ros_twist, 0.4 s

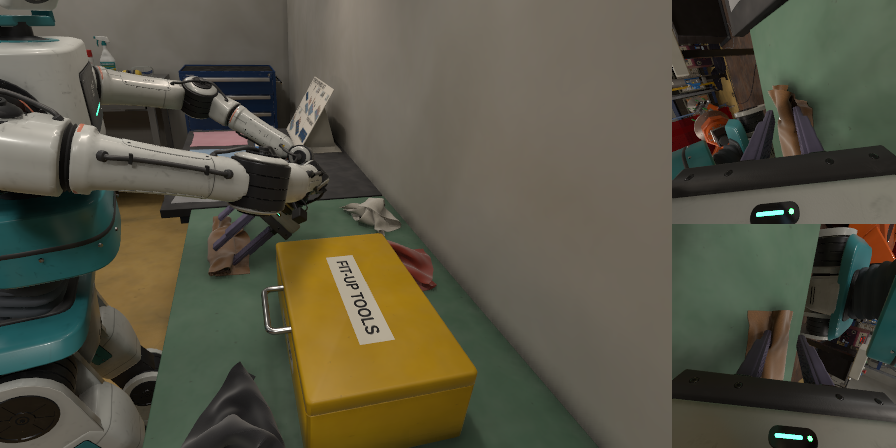R 332 20 37, -75 15 -65, -63 15 76, 45. L 370 187 31, -75 17 -64, 63 -13 -77, 33. Base. Camera 215 -765 511, 40 79 -46, 90 -43 3

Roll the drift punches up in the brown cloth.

right_twist: {linear: {x: 0.056, y: -0.012, z: 0.002}, angular: {x: -0.03, y: -0.19, z: 0.00}}
right_gripper: {position: 0.045}
left_twist: {linear: {x: 0.055, y: -0.013, z: 0.001}, angular: {x: -0.03, y: -0.18, z: 0.00}}
left_gripper: {position: 0.033}
cmd_vel: {linear: {x: 0.000, y: 0.000}, angular: {z: 0.000}}
